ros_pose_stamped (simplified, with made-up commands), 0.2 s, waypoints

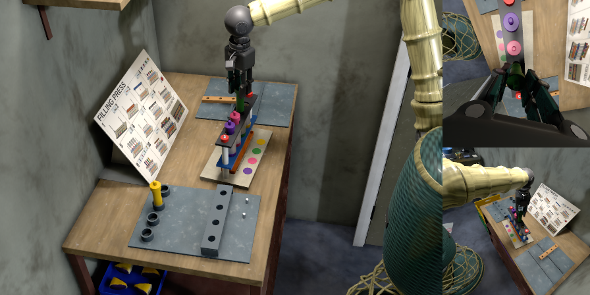R 690 -242 273, 0 -1 -100, 88 -47 1, 31. Camera 405 997 1140, 21 -72 -66, -97 -25 -3
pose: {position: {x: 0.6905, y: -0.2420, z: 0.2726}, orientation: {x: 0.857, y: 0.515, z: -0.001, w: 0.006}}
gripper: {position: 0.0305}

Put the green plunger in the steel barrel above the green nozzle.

pose: {position: {x: 0.6914, y: -0.2418, z: 0.2673}, orientation: {x: 0.857, y: 0.515, z: 0.000, w: 0.005}}
gripper: {position: 0.0247}
